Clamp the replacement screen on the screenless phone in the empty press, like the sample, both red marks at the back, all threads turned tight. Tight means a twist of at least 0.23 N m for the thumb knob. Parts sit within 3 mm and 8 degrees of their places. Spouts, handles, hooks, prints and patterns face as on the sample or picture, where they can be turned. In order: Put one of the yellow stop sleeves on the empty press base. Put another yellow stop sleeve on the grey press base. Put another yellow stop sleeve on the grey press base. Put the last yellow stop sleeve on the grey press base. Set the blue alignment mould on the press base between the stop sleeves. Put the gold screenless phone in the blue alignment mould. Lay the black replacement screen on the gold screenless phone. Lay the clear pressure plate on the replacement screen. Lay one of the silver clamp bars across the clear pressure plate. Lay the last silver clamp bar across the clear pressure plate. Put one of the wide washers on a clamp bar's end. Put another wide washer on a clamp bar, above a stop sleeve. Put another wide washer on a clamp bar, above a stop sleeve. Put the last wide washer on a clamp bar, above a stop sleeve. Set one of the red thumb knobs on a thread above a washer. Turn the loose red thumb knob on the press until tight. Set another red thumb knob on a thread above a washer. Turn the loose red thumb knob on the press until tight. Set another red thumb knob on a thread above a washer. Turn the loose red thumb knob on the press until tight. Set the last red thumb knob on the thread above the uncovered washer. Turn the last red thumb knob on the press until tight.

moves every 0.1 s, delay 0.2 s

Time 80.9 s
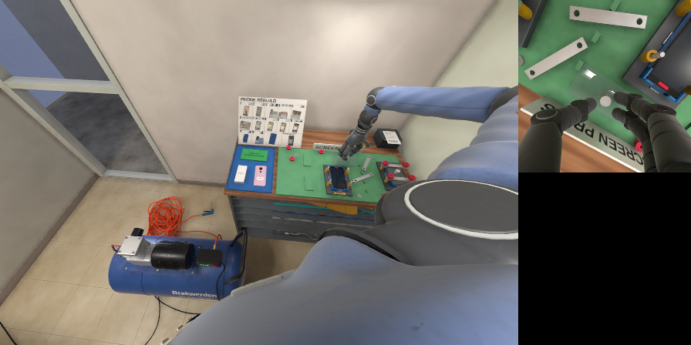C552 R626708440500600500409500458026t500475676i515524678m485524678e654569349 E472552

R499501498
hold
hold
Rt500508500i500492500m500492500
Rt500502500i500499500m500499500
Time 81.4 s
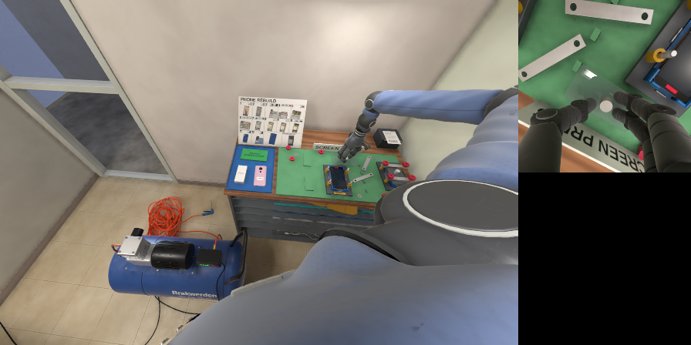C552 R626711440500600500409500458026t500475676i515524678m485524678e654570349 E472552

Rt500508497i500494498m500494498
Rt500505500i500495500m500495500
Rt500503501i500496501m500496501
Rt500496501i500497501m500502501
Rt500502499i500498499m500498499
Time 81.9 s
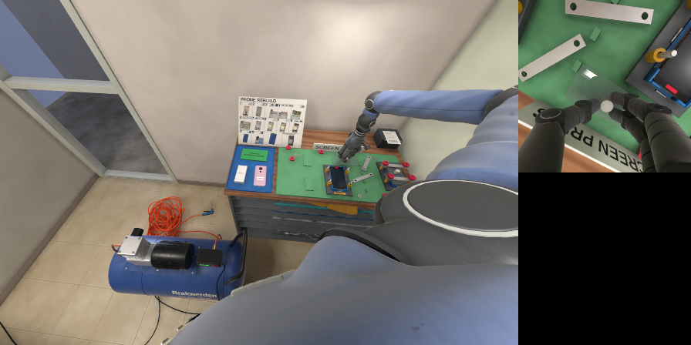C552 R626711440500600500409500458012t500482676i515517678m485518678e654570349 E472552

Rt500511496i500494497m500492497
Rt500514495i500491496m500489496
Rt500510496i500493497m500492497
Rt500511496i500492497m500491497
hold
Ri500491497m500490497
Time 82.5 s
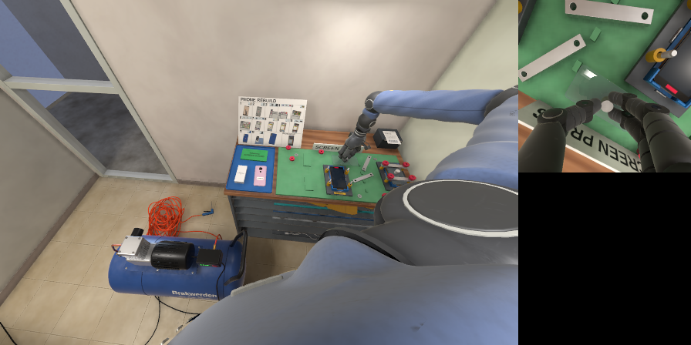C552 R626711440500600500409500458009t500484676i515515677m485516678e654570349 E472552

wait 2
R500494499500501500500
R500490499500503500500
R499484498500508500500
R498479497500514500500
R498474495500519500500t500512495m500489496
R496472492500522500500t500514494i500489496m500488495
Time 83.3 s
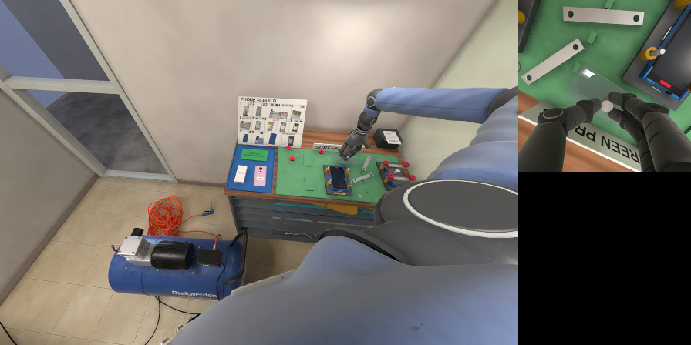C552 R626706439500600500405500469009t500484676i515515677m485516678e656568347 E472552

R492471486500526500500t500516492i500488495m500486494
R488473479500529500500t500517492
R483479470500533500500i500488495m500486494
R479485464500536501500
R476492460499538501500
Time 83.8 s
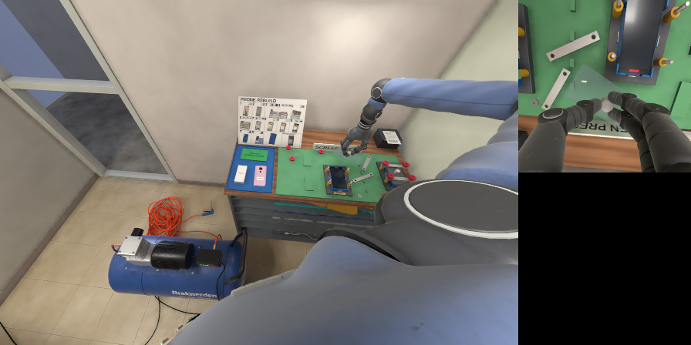C552 R621692431501600501402500519008t500484675i515514677m485516678e662561340 E472552

R476496459499539501500
R475499458499539501500
R476501460500537501500
R481505466500533500500
R486507474499526501500
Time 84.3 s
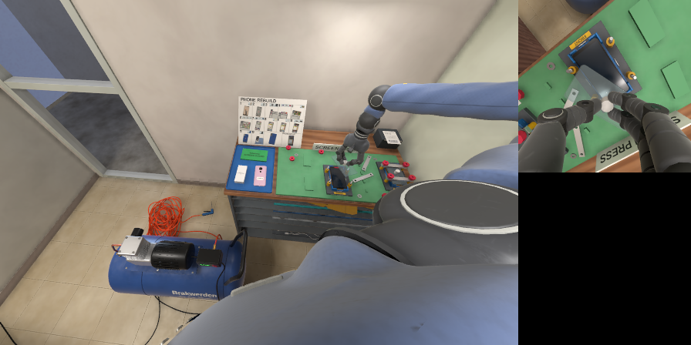C552 R608691410500600501438500578008t500484675i515514677m485516678e667556333 E472552

R491504486499514501500
hold
hold
hold
R500507498
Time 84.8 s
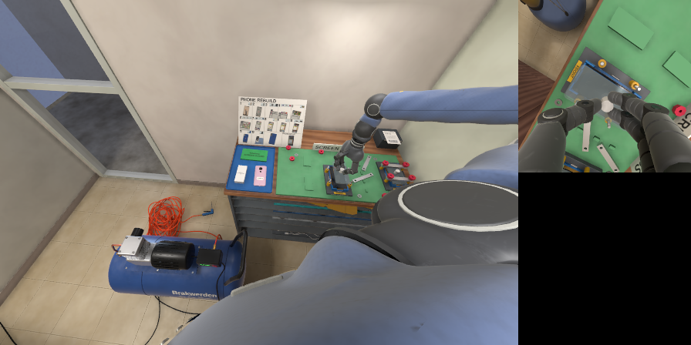C552 R604694403500600500459500591008t500484675i515514677m485516678e667555332 E472552

R500516497500499500500
R499518498
R500515500
R500511499
R499508498
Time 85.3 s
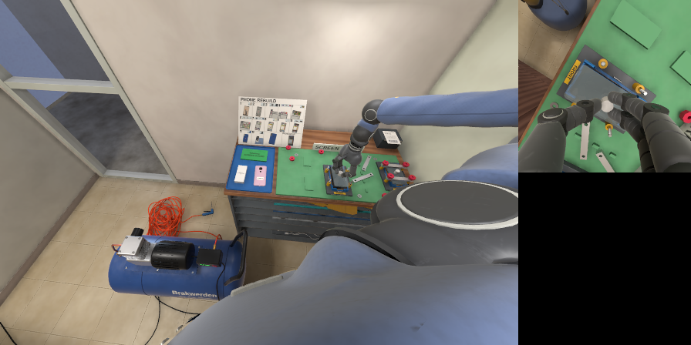C552 R605701403500600500458501591008t500484675i515514677m485516678e666558335 E472552

hold
hold
hold
R500499499t500512495i500491497m500489496
Rt500504499i500497499m500496499
Rt500499500i500501500m500501500
